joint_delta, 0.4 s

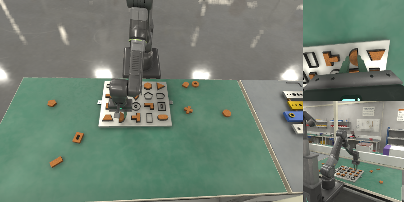R joints 6 38 94 0 47 -6, 509 -116 45, 0 0 -100, -1 -100 0, 23. Torso joints 422. Base. Camera 1004 -47 853, -59 9 -80, 6 100 7

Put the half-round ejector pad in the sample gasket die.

R500503502500496500515 B500500500
